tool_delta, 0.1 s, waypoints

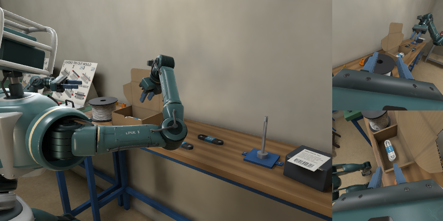R -97 286 1035, -42 78 47, 74 -1 68, 32. L -475 263 1262, 100 9 0, -1 14 -99, 52. Base. Camera 463, -1 32 95, 100 3 0

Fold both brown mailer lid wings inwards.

R474530466499500500500 L491491531487491501480 B500500500
